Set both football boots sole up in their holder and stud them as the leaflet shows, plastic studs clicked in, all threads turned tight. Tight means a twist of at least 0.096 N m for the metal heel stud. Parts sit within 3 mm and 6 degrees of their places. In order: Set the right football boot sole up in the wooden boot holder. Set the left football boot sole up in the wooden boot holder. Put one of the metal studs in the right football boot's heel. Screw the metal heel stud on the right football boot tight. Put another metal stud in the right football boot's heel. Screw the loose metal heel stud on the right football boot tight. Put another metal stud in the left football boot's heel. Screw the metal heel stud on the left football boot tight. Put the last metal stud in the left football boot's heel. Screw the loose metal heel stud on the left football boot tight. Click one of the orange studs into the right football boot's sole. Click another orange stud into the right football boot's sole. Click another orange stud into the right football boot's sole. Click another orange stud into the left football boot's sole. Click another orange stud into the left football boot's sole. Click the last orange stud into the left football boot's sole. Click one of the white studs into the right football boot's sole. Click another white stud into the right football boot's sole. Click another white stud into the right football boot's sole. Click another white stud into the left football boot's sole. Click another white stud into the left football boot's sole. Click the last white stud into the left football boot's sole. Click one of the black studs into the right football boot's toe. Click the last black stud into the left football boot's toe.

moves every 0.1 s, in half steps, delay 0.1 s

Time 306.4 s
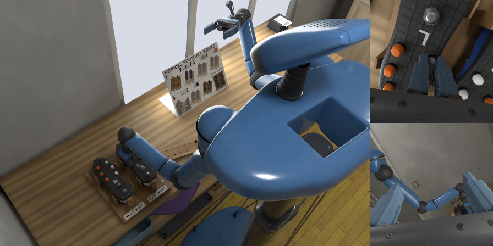C552 R541738556436487424424524560094e599786535 L447869470500600500441500419015e510818422

hold
hold
hold
hold
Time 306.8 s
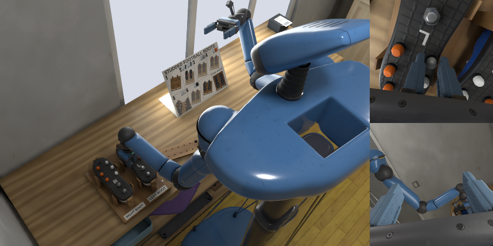C552 R541738556436487424424524560094e599786535 L447869470500600500442500419026e511818422

hold
L500492500
L500484500
L504476501500502500500
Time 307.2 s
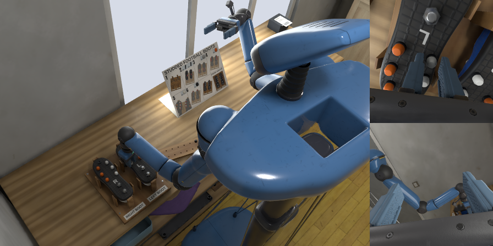C552 R541738556436487424424524560094e599786535 L447868470500600500442500419026e510818422

L512468504500504500500
L527468512500508500500
L542472520500512500500
L560482531500518500500
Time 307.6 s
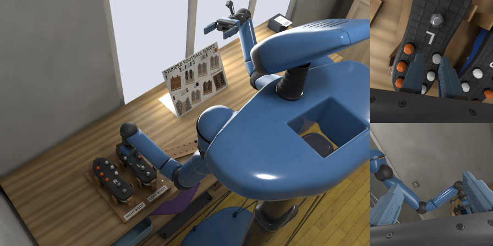C552 R541738556436487424424524560094e599786535 L451862472500600500438500422026e511818422

L577492540500522500500
L587500543500526498500
L589508543500526498500
L590516546500526500500
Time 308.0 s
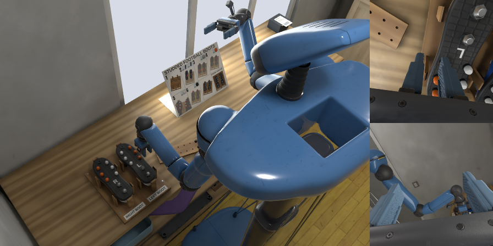C552 R541738556436487424424524560094e599786535 L469860481500600500425500434026e518820421

L588520545500528500500
L587526543500528498500
L587532543500526498500
L587534543500526498500
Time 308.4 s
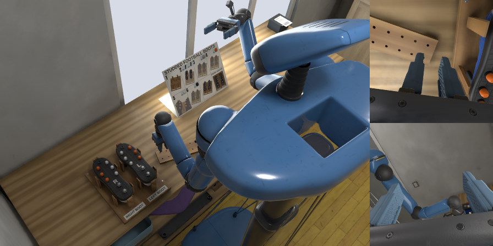C552 R541738556436487424424524560094e599786535 L488865490500600499413499451026e524821421

L587534543502526498500
L586534545502526500500
L586534545500526500500
L586534545500526498500
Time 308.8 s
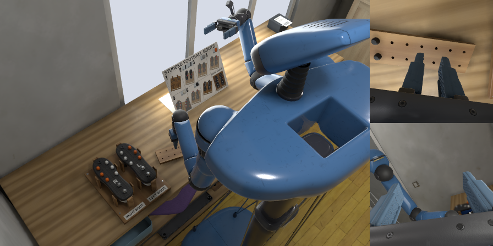C552 R541738556436487424424524560094e599786535 L508873500499600499405499469026e528821423

L586536545502526498500
L579538540502524498500
L571538537500522498500
L556538528500518500500
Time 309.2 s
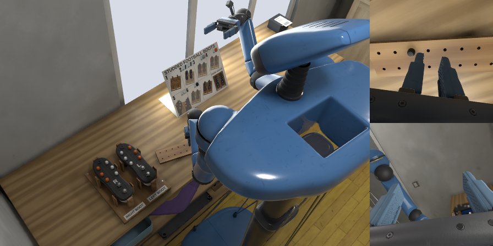C552 R541738556436487424424524560094e599786535 L526882509500600499401500488026e531819429

L541534522502512500500
L522526513502506498500
L509518505500504498500
L502510500
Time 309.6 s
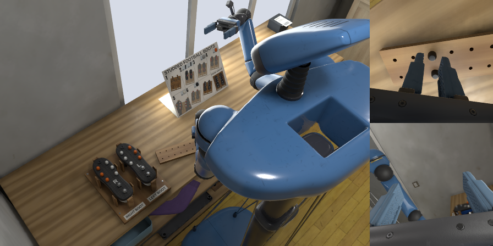C552 R541738556436487424424524560094e599786535 L534889513500600499400500496026e533818434

L500502500
hold
hold
L498512500
L496522501
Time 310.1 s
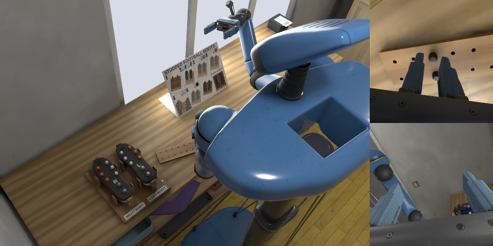C552 R541738556436487424424524560094e599786535 L534889513500600499400500497026e533817435

L496524501
L498520500
L498512498
hold
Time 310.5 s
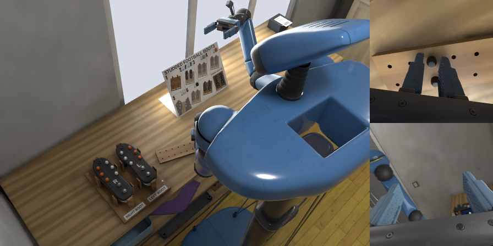C552 R541738556436487424424524560094e599786535 L534894514500600499400500497026e533817436

hold
L500500500500500500475
hold
hold
hold
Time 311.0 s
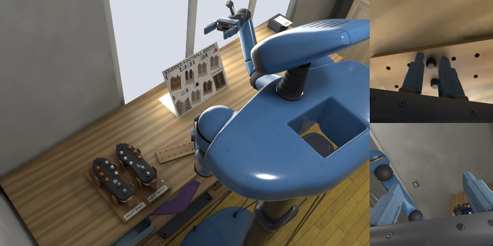C552 R541738556436487424424524560094e599786535 L533895513500600499400500497026e533817436

hold
hold
L502498500
L502492500
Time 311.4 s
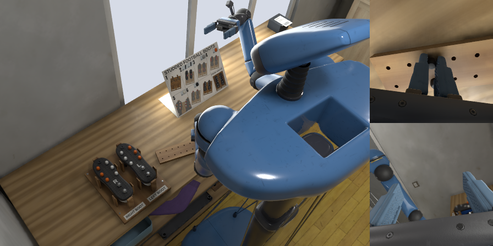C552 R541738556436487424424524560094e599786535 L533895513500600499400500497015e533817436

L500482500
L494472497500498500500
L489464494500496500500
L473458490500494500500
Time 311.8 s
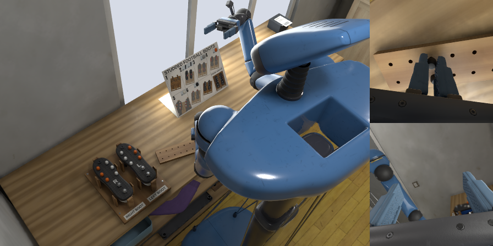C552 R541738556436487424424524560094e599786535 L533891513500600499400500496015e533817435

L458454486500490500500
L438456479500484500500
L423460473500480500500
L414464469498478500500
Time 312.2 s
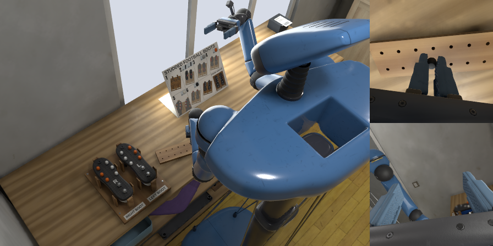C552 R541738556436487424424524560094e599786535 L524881510500600500401500488015e531819431

L408466468498478502500
L408466468500478502500
L408466468500476502500
L408466468500476502500
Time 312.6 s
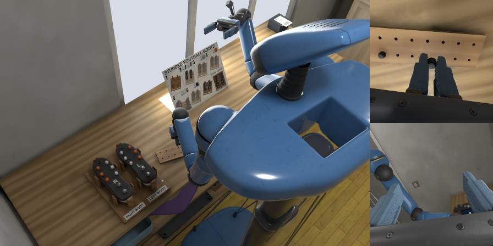C552 R541738556436487424424524560094e599786535 L504874503501600500404501472015e526819427

L408464468500478502500
L406466468498478500500
L405466470498476500500
L405470470500476502500
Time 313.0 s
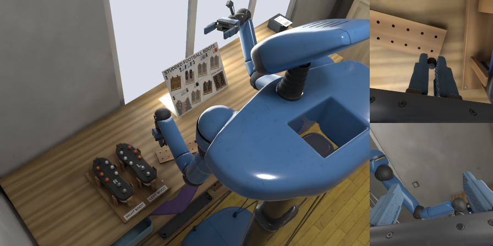C552 R541738556436487424424524560094e599786535 L483866496501600500411501455015e521819427

L406476468500476502500
L404484466500476500500
L402490465500476500500
L402494467500476502500
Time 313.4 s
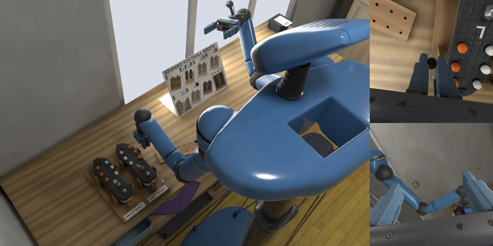C552 R541738556436487424424524560094e599786535 L462861489501600500421501439015e512817429

L402496467500476502500
L402498465500474502500
L402498465500474502500
L402496467500476502500
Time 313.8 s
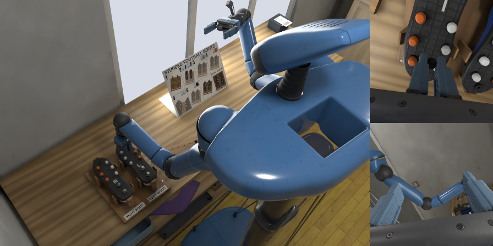C552 R541738556436487424424524560094e599786535 L439860482501600500434501425015e500812431

L404498468500476500500
L414506469500478500500
L425514475500482502500
L444520482500486502500
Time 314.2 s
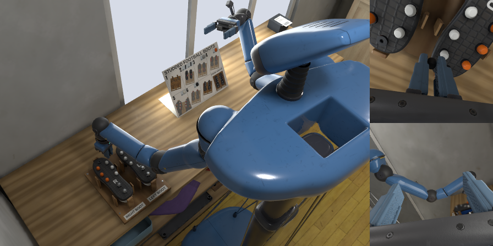C552 R541738556436487424424524560094e599786535 L418860475501600500449501414015e486804433

L462522486500490502500
L481520493
L492518497
hold
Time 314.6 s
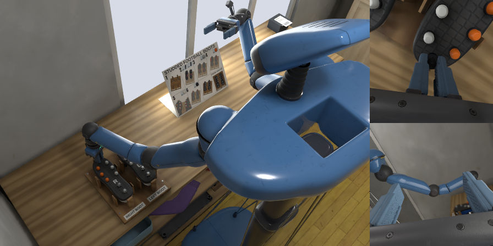C552 R541738556436487424424524560094e599786535 L409865472501600500456500410015e479799434

hold
hold
L502500500
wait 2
L496508499
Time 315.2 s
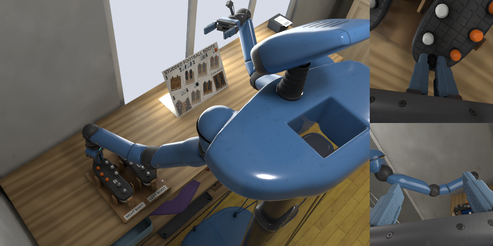C552 R541738556436487424424524560094e599786535 L409867472500600500455500411015e479798434

L494516499
L496516499
L500514500
L502514500
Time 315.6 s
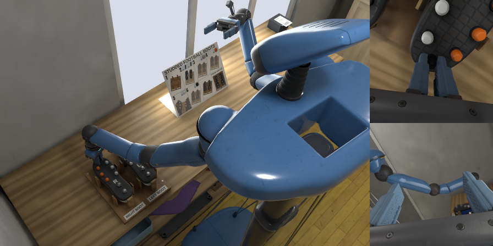C552 R541738556436487424424524560094e599786535 L408869472500600500455500411015e477797434

L502520500
hold
hold
L502512498
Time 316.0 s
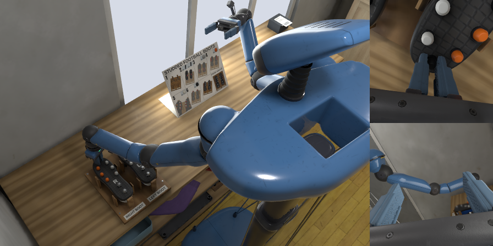C552 R542738556436487424424524560094e599786535 L408870472499600500455500411015e477796435

L502504498
L502496498
L502490500
hold
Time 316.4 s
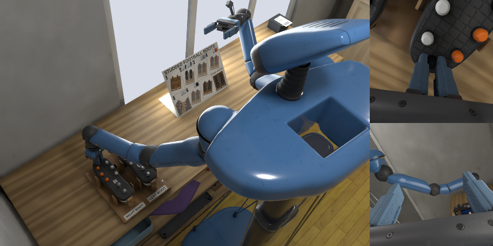C552 R540738556436487424424524560094e599786535 L408870472500600500455500411015e478797434

hold
hold
L500498498
hold
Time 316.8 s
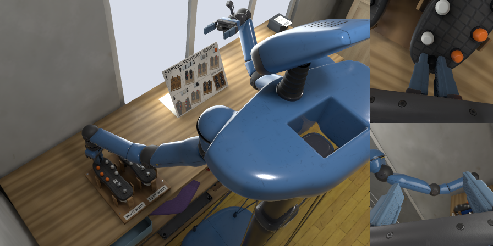C552 R541738556436487424424524560094e599786535 L408869472500600500455500411015e478797434

hold
hold
hold
L500502500
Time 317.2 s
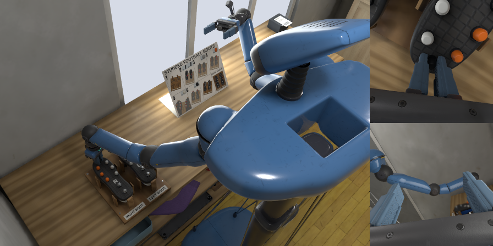C552 R541738556436487424424524560094e599786535 L408869472500600500455500410015e478797434

L500506500500500500511
hold
hold
L502498500500502500500
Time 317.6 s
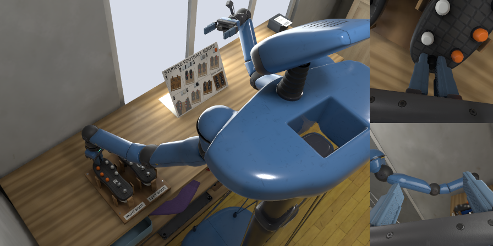C552 R541738556436487424424524560094e599786535 L408870472500600500455500410018e477797434

hold
hold
hold
L500494500
L500484500
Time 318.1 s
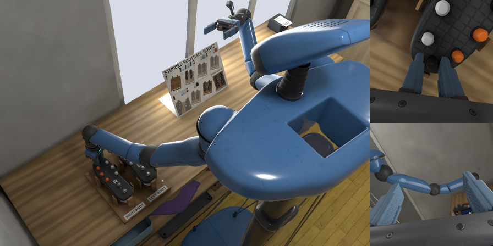C552 R541738556436487424424524560094e599786535 L408869472500600500455500411026e477797434

L504474501
L512468504500502500500
L525466510500506500500
L542470516500512500500
